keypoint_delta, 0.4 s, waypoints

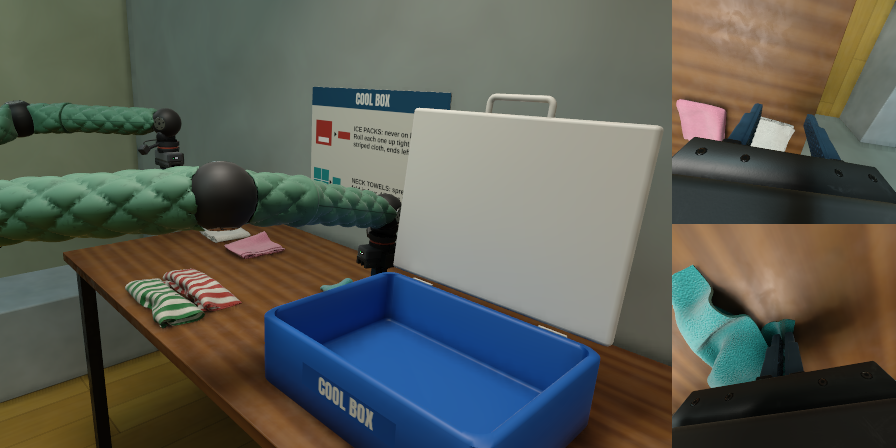R 121 506 1184, -4 100 -2, 88 5 47, 5. L -519 344 1577, 0 100 0, -64 0 77, 59. Camera 525, 1 27 96, 100 -3 0

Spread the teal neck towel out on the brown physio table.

R493469503502500500510499503 L498498500503500502496500497
